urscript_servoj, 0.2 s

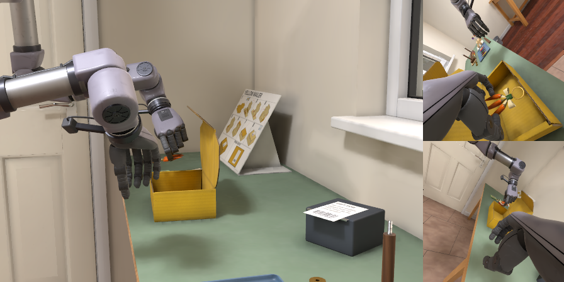R joints -14 8 116 52 -90 -72, 316 -168 946, 2 14 -99, 17 97 15, 35, tips 15 22 124, 23 72 125, 5 72 125, -13 72 122, -34 73 109. L joints -7 9 106 43 -77 -86, 404 219 920, 29 4 -96, -15 99 0, 23, tips 15 -20 108, 23 -71 109, 5 -45 64, -12 -42 58, -28 -39 52. Torso joints 725. Base. Camera 400 -1099 1180, 8 98 -16, 100 -8 -1
servoj([-0.2370, 0.1403, 2.0283, 0.9059, -1.5626, -1.2510]) # right
rq_move(161) # right
set_thumb([0.015, 0.022, 0.124]) # right
set_index([0.023, 0.072, 0.125]) # right
set_middle([0.005, 0.072, 0.125]) # right
set_ring([-0.013, 0.072, 0.122]) # right
set_little([-0.034, 0.073, 0.109]) # right
servoj([-0.1205, 0.1496, 1.8531, 0.7501, -1.3516, -1.5011]) # left
rq_move(195) # left
set_thumb([0.015, -0.020, 0.108]) # left
set_index([0.023, -0.071, 0.109]) # left
set_middle([0.005, -0.045, 0.064]) # left
set_ring([-0.012, -0.042, 0.058]) # left
set_little([-0.028, -0.039, 0.052]) # left
set_torso([0.725])
set_base([0.000, 0.000, 0.0000])

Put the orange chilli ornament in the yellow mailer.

servoj([-0.2365, 0.1403, 2.0274, 0.9072, -1.5624, -1.2509]) # right
servoj([-0.0660, -0.0200, 1.7792, 0.6007, -1.3611, -1.5968]) # left
rq_move(234) # left
set_thumb([0.016, -0.024, 0.107]) # left
set_index([0.023, -0.067, 0.108]) # left
set_ring([-0.011, -0.041, 0.058]) # left
set_little([-0.027, -0.039, 0.053]) # left
